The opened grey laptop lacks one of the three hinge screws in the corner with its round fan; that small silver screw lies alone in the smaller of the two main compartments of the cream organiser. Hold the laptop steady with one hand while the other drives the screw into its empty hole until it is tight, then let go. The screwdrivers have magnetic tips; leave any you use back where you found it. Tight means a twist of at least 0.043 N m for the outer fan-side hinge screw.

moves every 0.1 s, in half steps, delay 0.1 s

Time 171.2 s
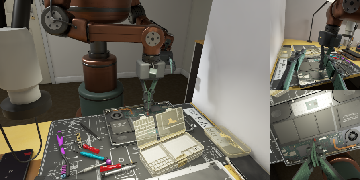C527 R512593399500600500404500472000e427519423 L531565430489505401401508512060e499519564

R498510506
R498512506
R498512506
R498512506
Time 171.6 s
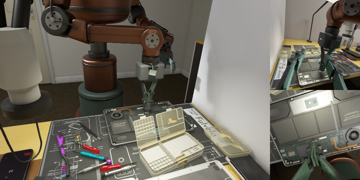C527 R512594400500600500404500472000e427520423 L531565430489505401401508512060e499519564

R498512506
R499514504
R499514502
R499512502
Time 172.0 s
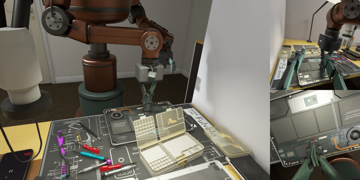C527 R512596400500600500404500472000e427520424 L531565430489505401401508512060e499519564

R500508500
R500508500
R500508500
R500510500
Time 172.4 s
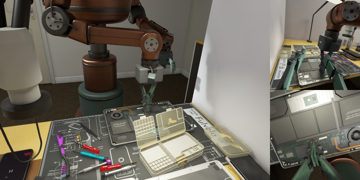C527 R512597400500600500404500472000e427520424 L531565430489505401401508512060e499519564

hold
R500514500
R500500500
hold
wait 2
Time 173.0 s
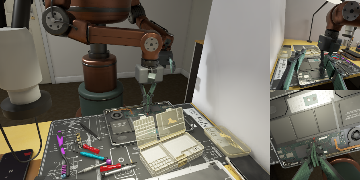C527 R512597400500600500404500472000e427520424 L531565430489505401401508512060e499519564

hold
hold
R499494502
R499488502
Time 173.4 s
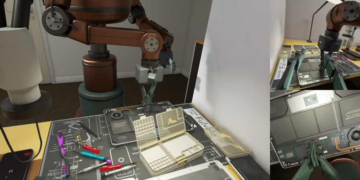C527 R512597400500600500404500472000e427520424 L531565430489505401401508512060e499519564

R499474502
R500460500500500500540
R500444500
R500434500
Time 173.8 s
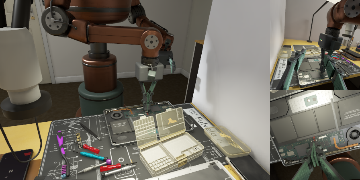C527 R512594401500600500404500472000e426520424 L531565430489505401401508512060e499519564

R500428500
R500432500
R500442500
R500458500
